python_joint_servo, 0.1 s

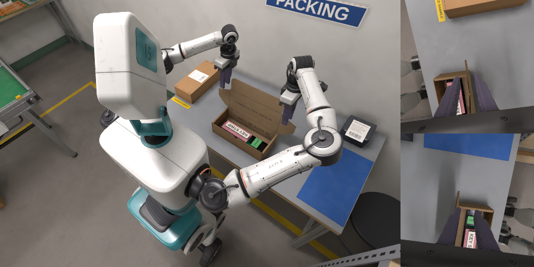R joints 116 37 -108 78 -71 97 -49, 522 -256 239, -4 -6 -100, -100 5 4, 30. L joints 102 8 -87 52 -85 106 -49, 567 92 237, -3 7 -100, 100 -5 -4, 31. Torso joints 323. Base. Camera -110 -385 976, 40 43 -81, 62 -78 -10
right.servo_j([2.032, 0.640, -1.890, 1.357, -1.231, 1.688, -0.861])
right.gripper.move(0.030)
left.servo_j([1.788, 0.140, -1.516, 0.899, -1.483, 1.846, -0.848])
left.gripper.move(0.031)
torso.move(0.323)
base.move(0.000, 0.000, 0.000)

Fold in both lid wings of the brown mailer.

right.servo_j([2.005, 0.567, -1.900, 1.203, -1.245, 1.692, -0.948])
left.servo_j([1.788, 0.147, -1.516, 0.914, -1.485, 1.841, -0.841])
